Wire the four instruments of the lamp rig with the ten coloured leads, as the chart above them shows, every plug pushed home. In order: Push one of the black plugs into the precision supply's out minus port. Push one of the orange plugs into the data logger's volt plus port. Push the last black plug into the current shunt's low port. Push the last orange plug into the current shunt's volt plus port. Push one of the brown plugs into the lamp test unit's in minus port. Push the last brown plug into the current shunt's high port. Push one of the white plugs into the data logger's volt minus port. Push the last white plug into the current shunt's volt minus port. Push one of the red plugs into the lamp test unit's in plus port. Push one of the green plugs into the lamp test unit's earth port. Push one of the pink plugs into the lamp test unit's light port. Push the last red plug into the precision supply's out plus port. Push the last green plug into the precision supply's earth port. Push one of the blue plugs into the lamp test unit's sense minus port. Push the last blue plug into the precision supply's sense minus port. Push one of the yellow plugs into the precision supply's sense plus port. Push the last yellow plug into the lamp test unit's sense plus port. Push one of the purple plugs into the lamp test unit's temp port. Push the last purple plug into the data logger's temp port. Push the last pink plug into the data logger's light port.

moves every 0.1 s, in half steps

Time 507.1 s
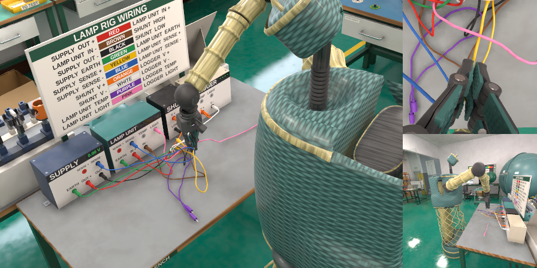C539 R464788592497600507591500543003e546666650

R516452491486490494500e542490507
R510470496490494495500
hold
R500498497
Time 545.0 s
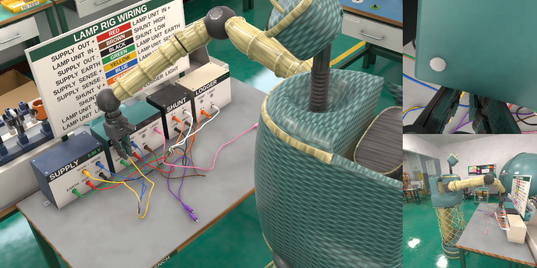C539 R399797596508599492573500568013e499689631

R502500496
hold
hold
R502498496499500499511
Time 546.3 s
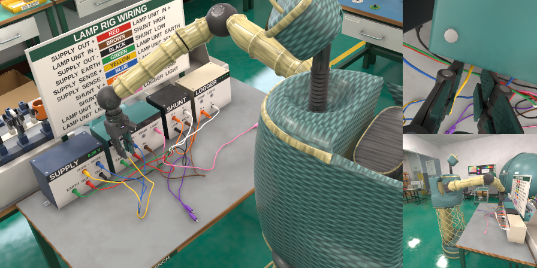C539 R402792593508599492570500571024e501687632

R536478462500452500506e514482506
R546494452500438500500e512490508
R552504447499432499500e507494505
R555510444500430497500e506496503
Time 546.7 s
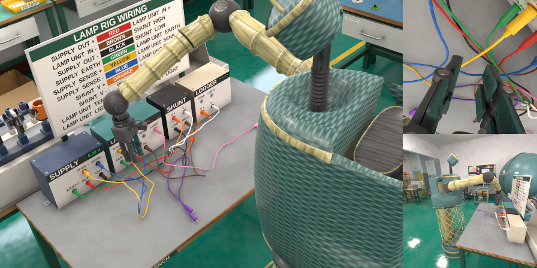C539 R412791583510599497530500595030e503684633

R556514443500430497500e501502501
R553516443499428499500e500502500
R552516447499428499500e499500499
R550514448499430499500e499498499
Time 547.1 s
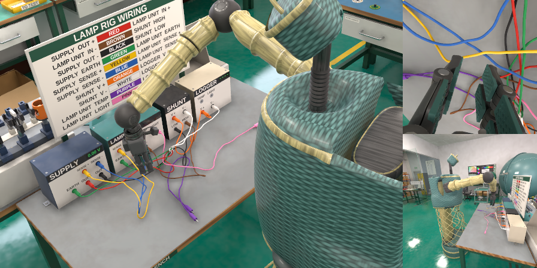C539 R423795571511599503477500597030e503684633

R549512450500430500500e493502495
R546514450501428499500e492500494
R547514451500428497500e490500493
R547514451499428499500e492502494
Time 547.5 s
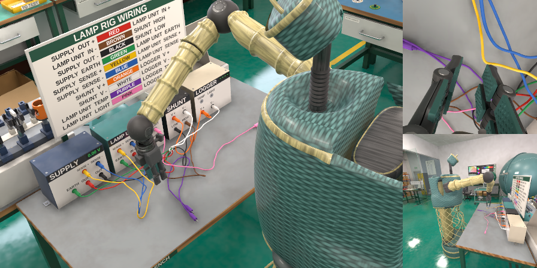C539 R433798560508599509430500571030e502684632

R547512451500428500500e492500494
R550514448500428500500e489500491
R549514447499430499500e488498490
R549514447499430499500e485498487
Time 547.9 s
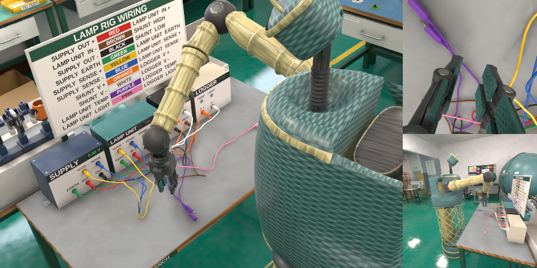C539 R444801549503599512403500525030e499684630

R550514445500428500500e481496482
R555514444500430500500e478498479
R556516440500432500500e474500475
R555518441499432499500e473504473
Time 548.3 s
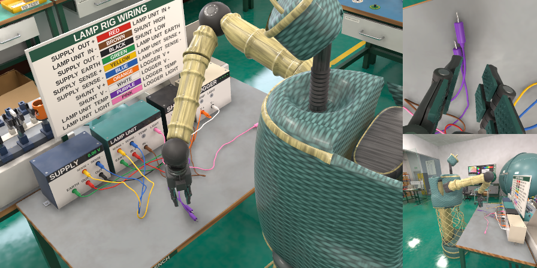C539 R456805537496599512404499473030e495683625

R552518447499436499500e473504473
R544520454500448500500e473508476
R534522463500462500500e475514479
R522522477499480499500
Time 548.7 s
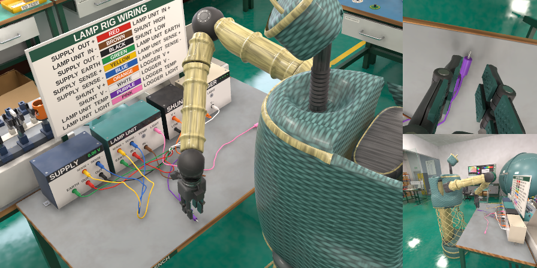C539 R464809528493599510419500441030e489685620

R513518488
R507512493500500500500
hold
hold
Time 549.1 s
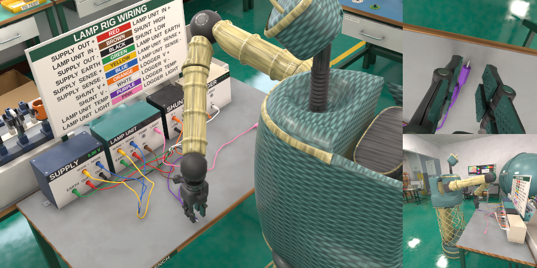C539 R466811527493599510420500440030e487687619

hold
hold
hold
R509502495
